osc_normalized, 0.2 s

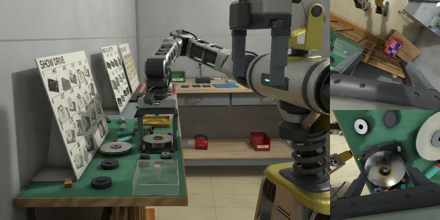R 367 -217 1046, 0 0 -100, 96 -29 0, 92. L 310 240 1284, 0 0 -100, 0 100 0, 110. Base. Camera 608 734 1348, -26 -94 -22, -96 27 -2

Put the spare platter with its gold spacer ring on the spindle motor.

[-0.002, -0.001, -0.017, 0.000, 0.000, 0.000, -0.45, 0.000, 0.000, 0.000, 0.000, 0.000, 0.000, -1.00, 0.000, 0.000, 0.000]
